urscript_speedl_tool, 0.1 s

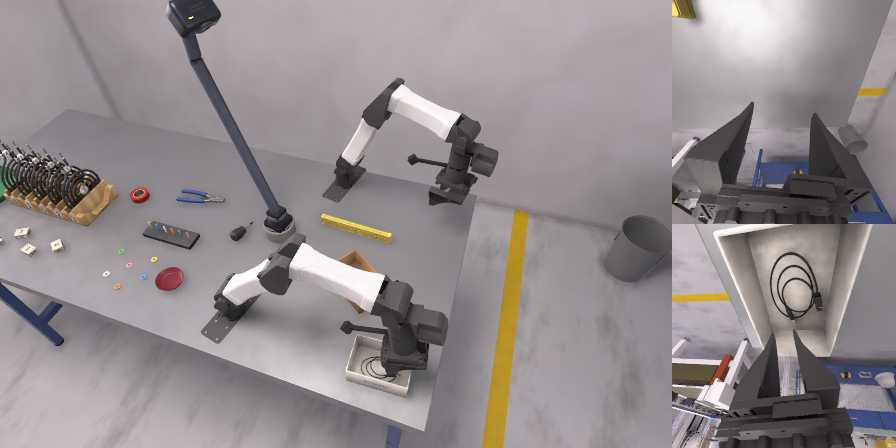R 82 985 415, 16 97 -17, 23 13 96, 24. L 267 946 936, -1 100 -1, 55 1 83, 75. Camera 1056, -3 75 66, 100 5 0

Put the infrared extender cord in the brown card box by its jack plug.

speedl(in_tool([0.045, 0.033, 0.140, -0.09, 0.07, -0.04]), a=5) # right
rq_move(174) # right
speedl(in_tool([0.000, -0.001, 0.000, 0.00, 0.00, 0.00]), a=5) # left
rq_move(0) # left
